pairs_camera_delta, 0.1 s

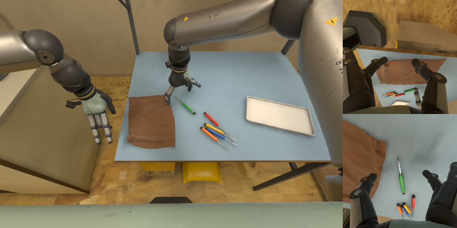R 37 -88 707, 4 55 83, 80 -52 30, 106, tips 0 -64 145, 23 103 129, 0 60 147, -23 102 130. L -235 18 604, 18 56 81, -3 -82 57, 54, tips 0 36 145, 23 -101 131, 0 -36 147, -23 -102 129. Base. Camera 577, 0 -57 -82

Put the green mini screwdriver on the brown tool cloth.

R: position x=+2 y=+2 z=+3 rotation rx=-0.1 ry=-0.8 rz=-1.3 grip=-16 thumb thumb_x=+0 thumb_y=+7 thumb_z=+0 index index_x=+0 index_y=+0 index_z=+1 middle middle_x=+0 middle_y=-11 middle_z=+0 ring ring_x=+0 ring_y=+0 ring_z=+0 | L: position x=+0 y=+0 z=+0 grip=+1 thumb thumb_x=+0 thumb_y=+0 thumb_z=+0 index index_x=+0 index_y=-3 index_z=-3 middle middle_x=+0 middle_y=+0 middle_z=+0 ring ring_x=+0 ring_y=+0 ring_z=+0 | base forward=+0 left=+0 turn_left=+0.0
